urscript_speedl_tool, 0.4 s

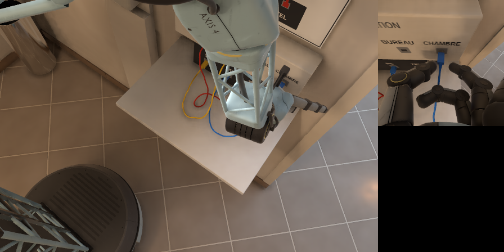R 264 727 450, 46 63 63, 80 3 -60, 24, tips 0 -21 176, 30 126 155, 0 27 178, -30 -26 120. Camera 1780, 2 91 42, 100 -2 0

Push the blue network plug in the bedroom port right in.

speedl(in_tool([0.000, 0.000, 0.000, 0.00, 0.00, 0.00]), a=5)
rq_move(255)
set_thumb([0.000, 0.033, -0.005])
set_index([0.000, 0.000, 0.000])
set_middle([0.000, -0.040, -0.013])
set_ring([0.000, 0.000, 0.000])
